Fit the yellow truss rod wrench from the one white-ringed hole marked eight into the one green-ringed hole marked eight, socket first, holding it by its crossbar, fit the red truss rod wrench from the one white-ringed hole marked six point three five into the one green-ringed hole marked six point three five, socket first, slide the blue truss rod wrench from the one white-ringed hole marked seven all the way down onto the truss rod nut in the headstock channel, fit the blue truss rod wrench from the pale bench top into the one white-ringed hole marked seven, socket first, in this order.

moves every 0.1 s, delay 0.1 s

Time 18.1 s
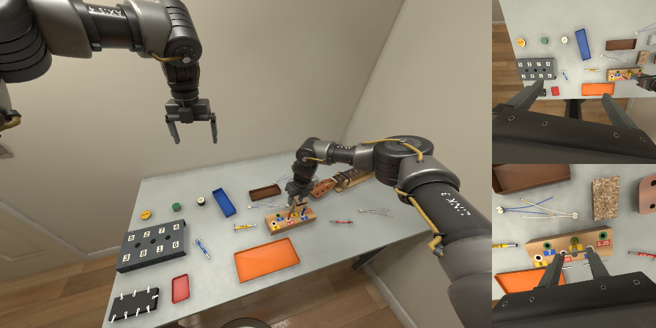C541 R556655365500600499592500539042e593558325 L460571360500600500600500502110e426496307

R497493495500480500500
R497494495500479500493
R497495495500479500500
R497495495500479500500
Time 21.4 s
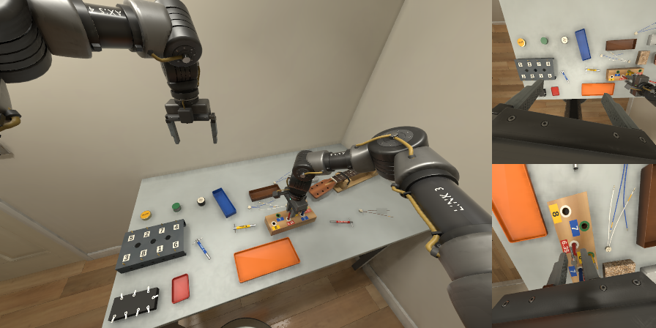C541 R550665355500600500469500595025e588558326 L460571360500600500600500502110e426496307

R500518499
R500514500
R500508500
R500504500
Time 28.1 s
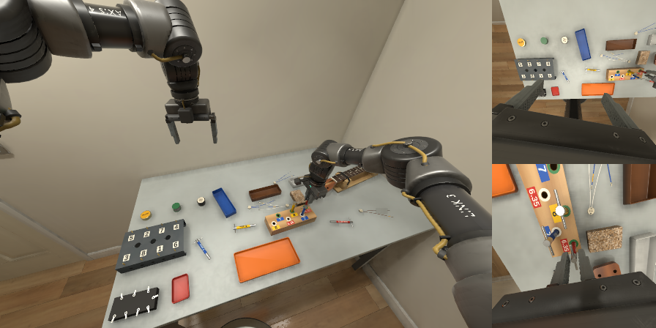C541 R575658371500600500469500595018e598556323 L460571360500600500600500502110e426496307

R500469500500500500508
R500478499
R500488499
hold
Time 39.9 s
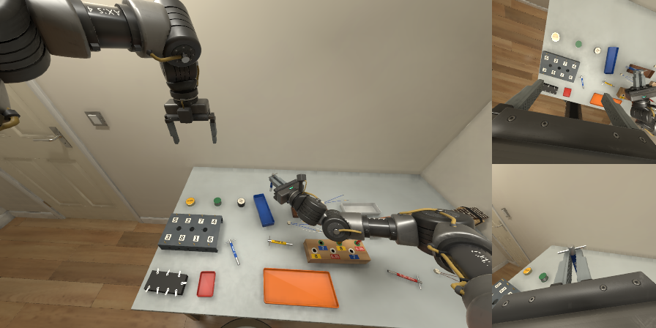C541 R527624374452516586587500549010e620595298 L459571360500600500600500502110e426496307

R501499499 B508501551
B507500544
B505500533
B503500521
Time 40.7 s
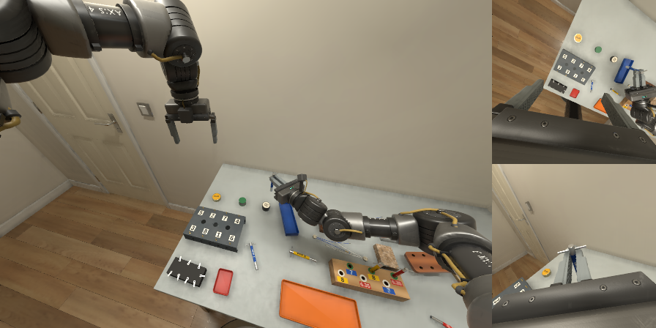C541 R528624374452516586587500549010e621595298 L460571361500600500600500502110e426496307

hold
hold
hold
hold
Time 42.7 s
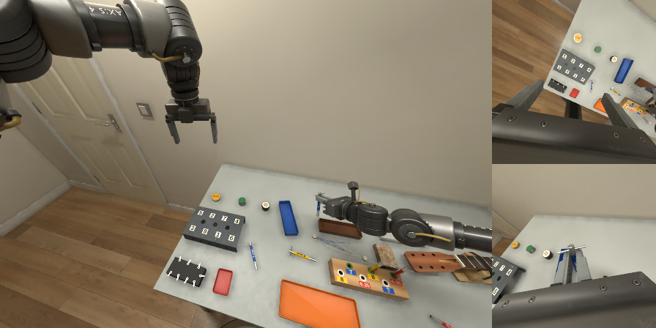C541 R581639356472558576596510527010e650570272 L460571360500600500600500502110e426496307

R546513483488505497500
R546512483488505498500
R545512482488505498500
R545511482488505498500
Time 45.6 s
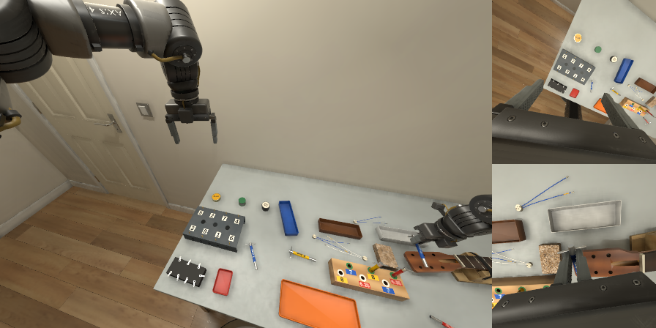C541 R666661322501599515600500498010e656560260 L460571360500600500600500502110e426496307

R497501494495482500500
R497500495494481500500
R497501494494481499500
R497501494494482499500
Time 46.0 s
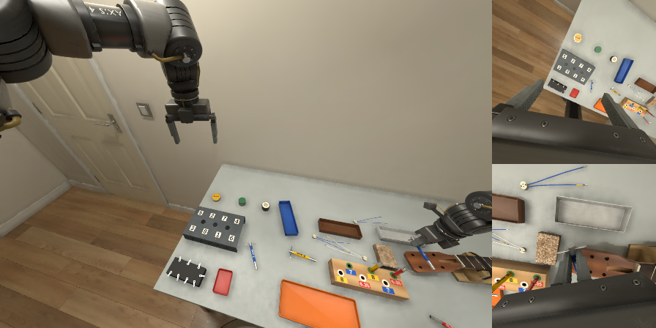C541 R665662319498600507597500524010e655561263 L460571360500600500600500502110e426496307

R497501494494481499500
R498501495494481500500
R498501494495481500500
R498501495495482499500e496496509
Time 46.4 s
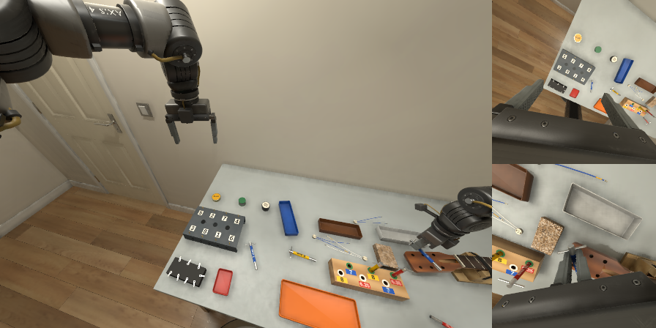C541 R664662317498600499587502549010e653561267 L460571360500600500600500502110e426496307

R498501494494481499500
R498500495494481499500
R498501494494481500500
R498501494494481499500
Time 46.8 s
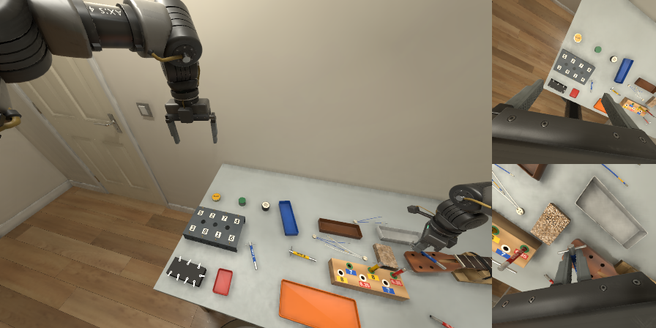C541 R663663315500600491572506570010e652560271 L460571360500600500600500502110e426496307

R498501494495481499500
R498500494495481499500
R499500494494481500500
R499500495494481500500
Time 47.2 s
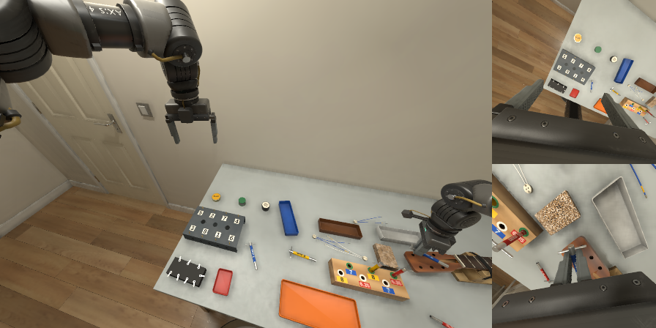C541 R663663313505599484551511585010e650560274 L460570361500600500600500502110e426496307

R498501495494482499500
R498501495495482499500
R499501495495481499500
R503501494495482500500
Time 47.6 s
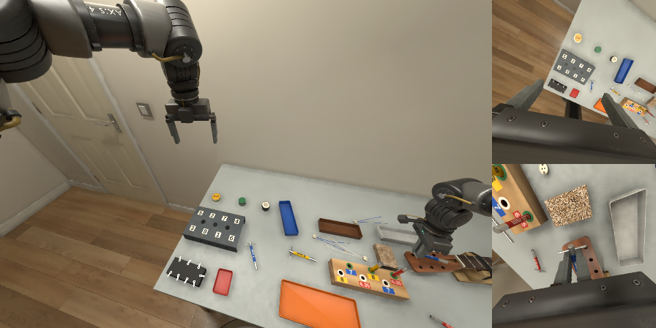C541 R662664311511597479527518595010e649560277 L460571360500600500600500502110e426496307

R506502495495485500500
R511504496496489499500
R514506497498492499500
R514505497499496500500
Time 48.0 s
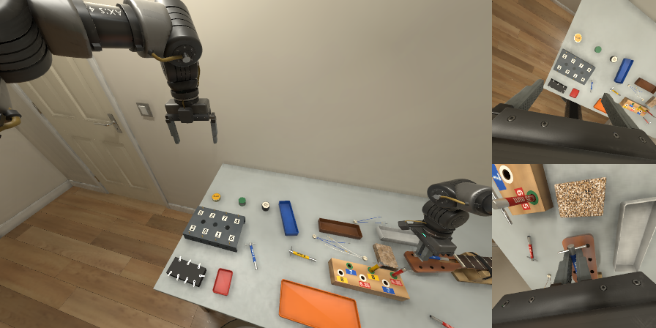C541 R667666309515596475510523597010e648561279 L460571360500600500600500502110e426496307

R512503498500498500500
R507501499
hold
R500500500
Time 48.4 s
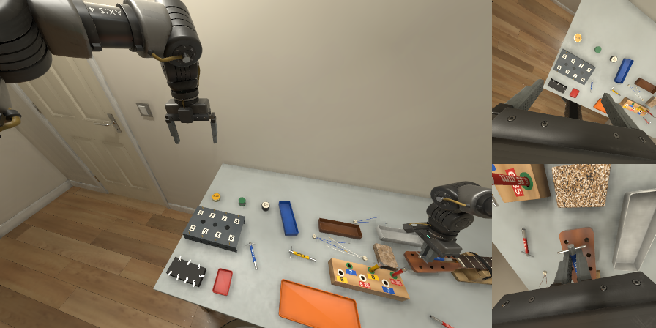C541 R670666309515596476509523597010e648562279 L460571361500600500600500502110e426496307

hold
hold
R500500500
R502501500
R503502499
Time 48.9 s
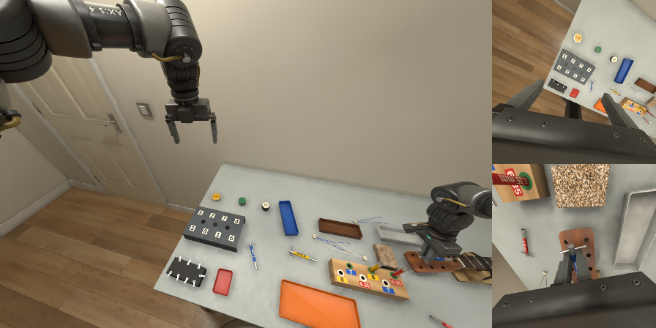C541 R670666309515596476509523597010e648563279 L460571360500600500600500502110e426496307

R504503499
R504504499
R504504500
R505503500
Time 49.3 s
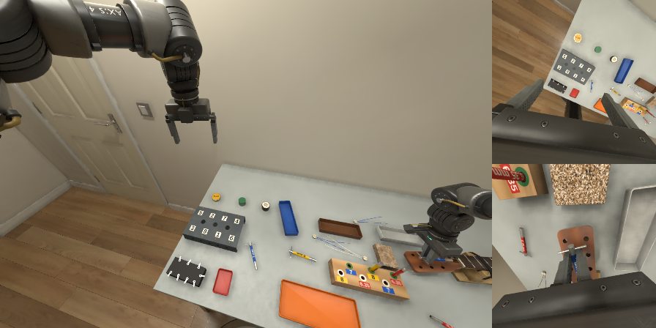C541 R671668308515596476509523597010e647564280 L460571360500600500600500502110e426496307

R505502500
R505502499
R505502499
R505501499
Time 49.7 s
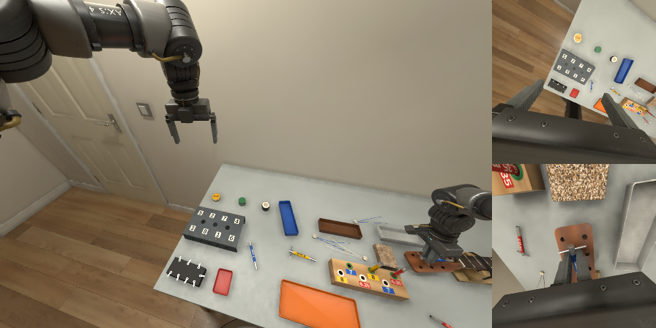C541 R673669308515596476509523597010e647565280 L460571360500600500600500502110e426496307

R505500499
R506499499
R506499499
R505499500
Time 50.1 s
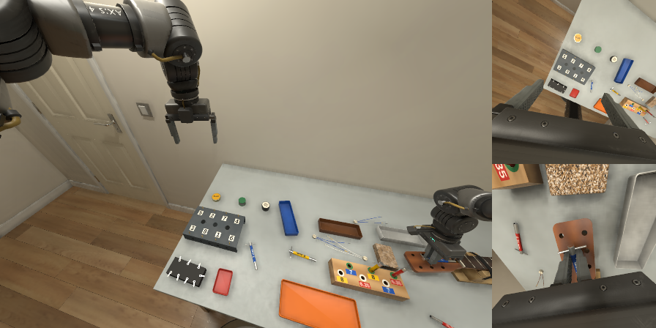C541 R676669308515596476509523597010e647565280 L460571360500600500600500502110e426496307

R505500500
R504500500
R504499500
R505499499
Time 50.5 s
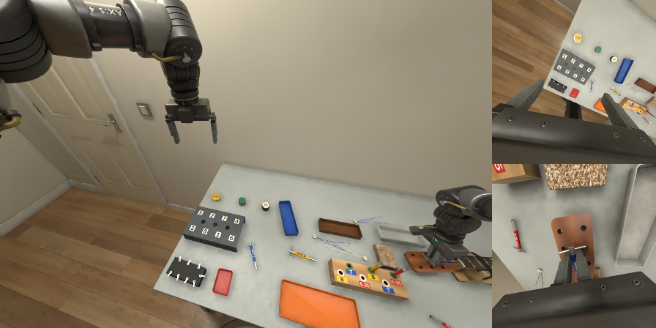C541 R678669308515596476509523597010e646566281 L460571360500600500600500502110e426496307

R506499499
R505499499
R506499500
R506499499
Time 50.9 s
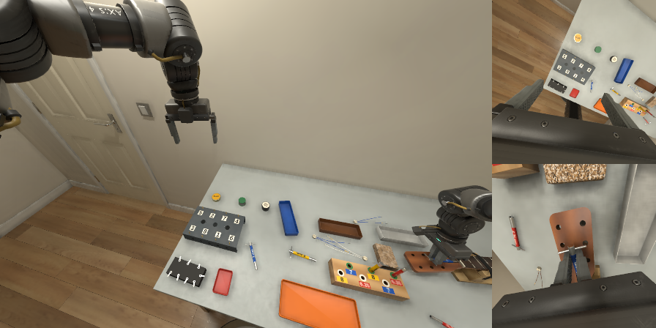C541 R680669308515596476509523597010e646566281 L460571360500600500600500502110e426496307

R506500499
R500500500500500499500
hold
hold
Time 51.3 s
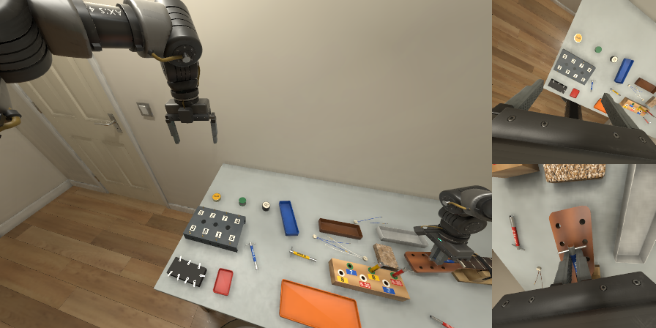C541 R680669308515596476509523597010e646566281 L460571360500600500600500502110e426496307

hold
hold
hold
R500500500500500500510
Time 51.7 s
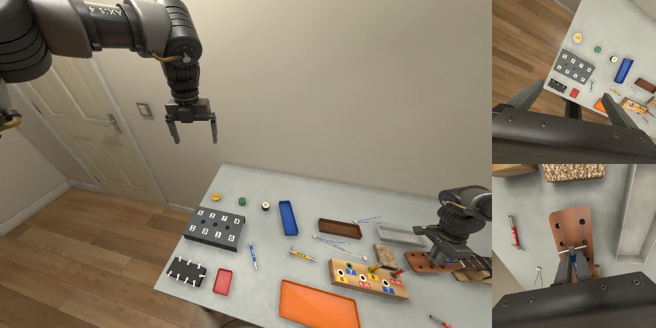C541 R680669308515596476509523597010e646566282 L460571360500600500600500502110e426496307

R500500499500500500508
hold
hold
R500500501
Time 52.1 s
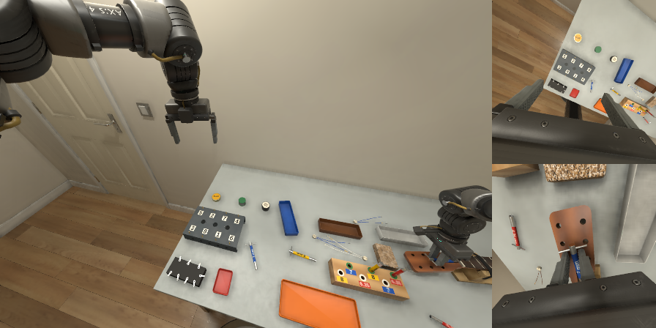C541 R680669308515596476509523597018e646566281 L460571361500600500600500502110e426496307

R499495502
R498489503
R490483505502501501500
R480481507504503503503
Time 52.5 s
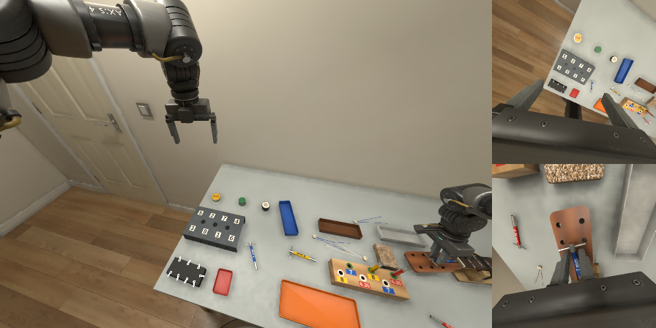C541 R677665309514596477509522597018e647564280 L460571360500600500600500502110e426496307

R467484507508506506500
R456491507511509508500
R448496507513510510500
R444498507514511511500
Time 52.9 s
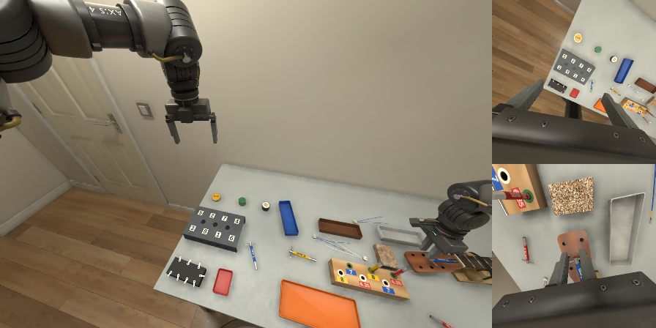C541 R663661312503599489518510598021e653559269 L460571361500600500600500502110e426496307

R444498507514511512500
R444497508514511512503
R444497508514511512500
R444497508514512511504
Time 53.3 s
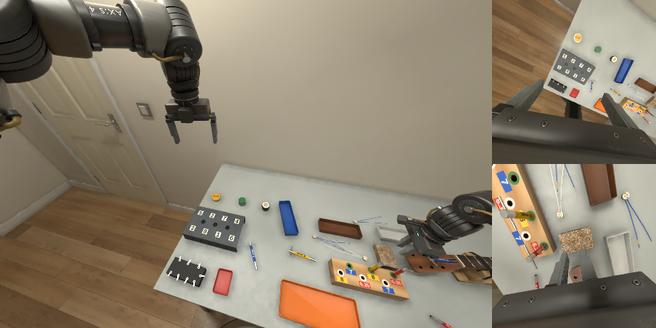C541 R641660315488599509532495595024e657559258 L460571360500600500600500502110e426496307

R443497507512512510500
R442497506509512509500
R441497506505511508500e498502509
R440497506501511506500e494503523
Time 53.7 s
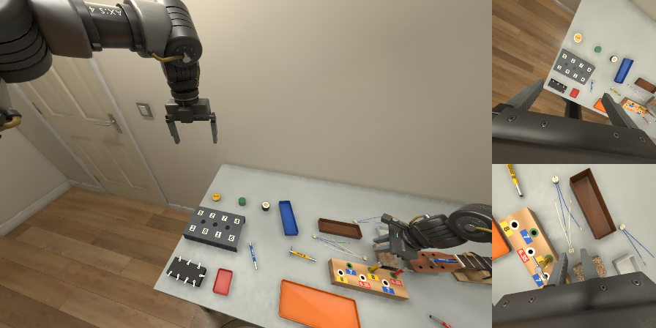C541 R618659318480595524548488587025e657559256 L460570361500600500600500502110e426496307

R439497505498511505500
R440498504497511505500
R440498504497511505500
R441498504497512504500
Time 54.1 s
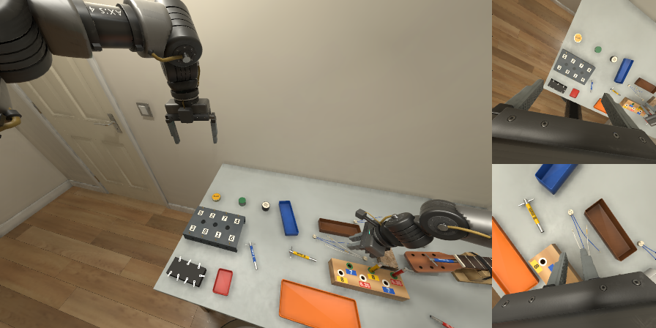C541 R594658319477594524562495579025e653562269 L460571360500600500600500502110e426496307

R441497505497512504500e477509547
R440497504497511504500e471509550
R441497505497511504500e466507551
R441498504497511503500
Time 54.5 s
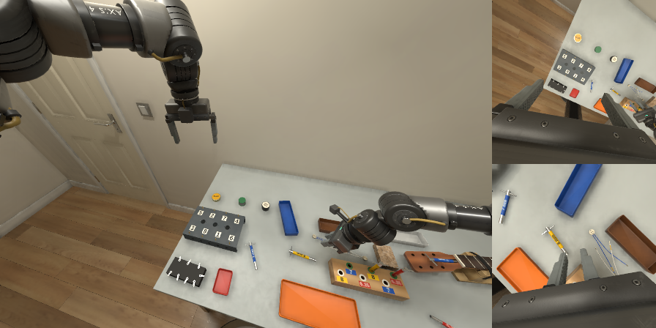C541 R567657321476594524575502566025e641566288 L460570360500600500600500502110e426496307

R442498503494512501500
R444498502492512499500
R447497503489511495500
R450498501486511492500
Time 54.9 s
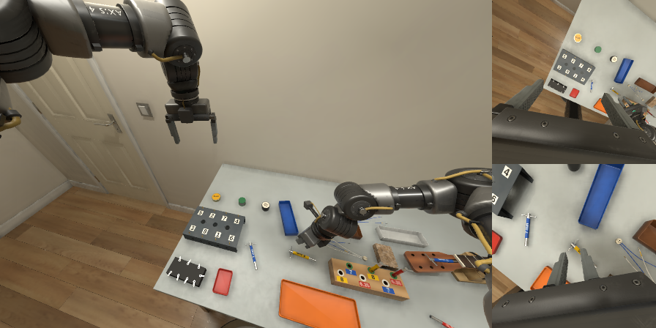C541 R548656322481597518583506555025e618567311 L460571360500600500600500502110e426496307

R451498501485511491500e421490544
R452498500484511491500e425492533
R452498500484511491500e426492525
R451498499484511491500
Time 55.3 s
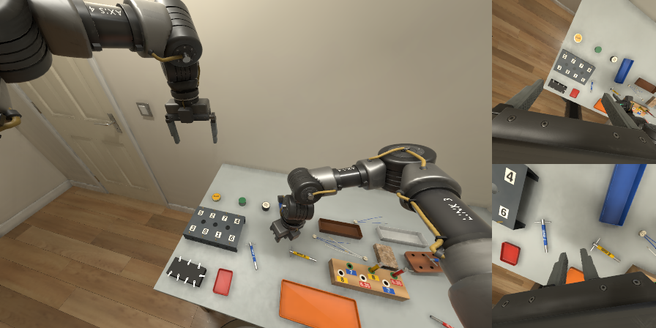C541 R528656322495600498591506540025e588564325 L460571360500600500600500502110e426496307

R451498499485511491500e428491512
R452500500486511492500e432493506
R461510500489508494500
R472523500492506495500
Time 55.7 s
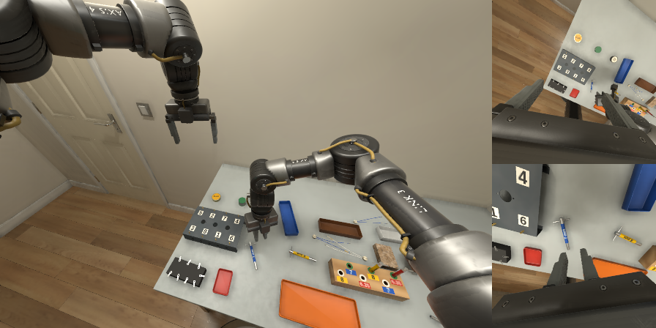C541 R510657322504598479597501526025e561563328 L460571360500600500600500502110e426496307

R486539500495503497500
R495547500
R501542500
R501529500
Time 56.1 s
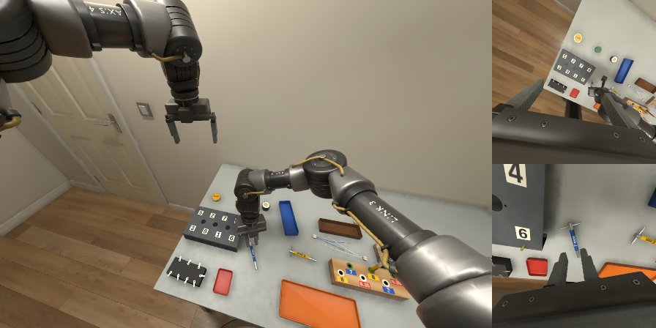C541 R506673322506596474597500523025e551575325 L460571360500600500600500502110e426496307

R500515500
R500506499
hold
R501500500
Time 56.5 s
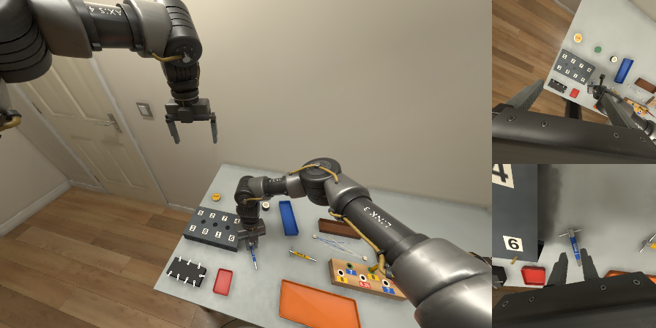C541 R506677322506597475597500523025e551578324 L460571361500600500600500502110e426496307

hold
R500501500
R500504500
R501508499500501500500
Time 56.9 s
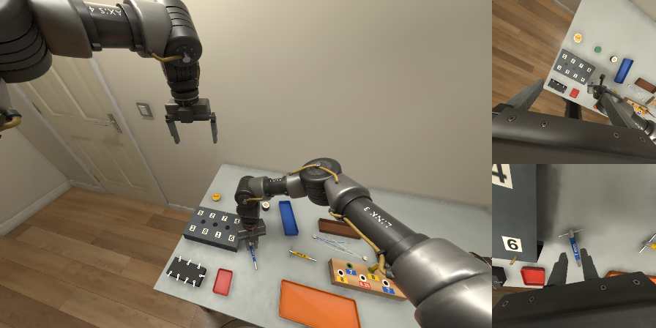C541 R506678322506597475597500523025e551578324 L460571360500600500600500502110e426496307

R502513499
R502516498e498507497
R501516497
R501513497
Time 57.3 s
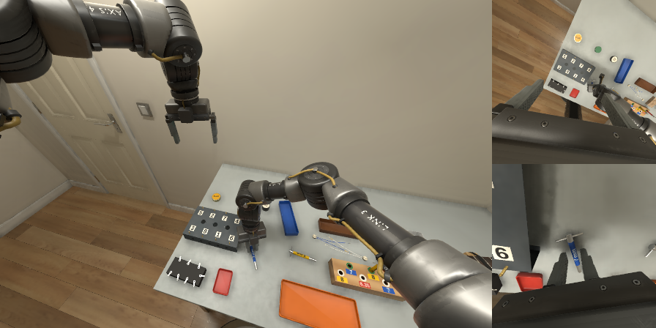C541 R507683321506597475597500522025e550581323 L460571360500600500600500502110e426496307

R500509497
R500505498
hold
hold
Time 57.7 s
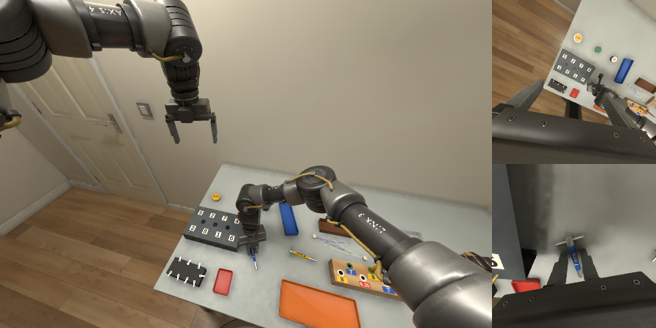C541 R507686321506597475597500523025e549583322 L460570360500600500600500502110e426496307

R500500500500500501475
hold
hold
hold
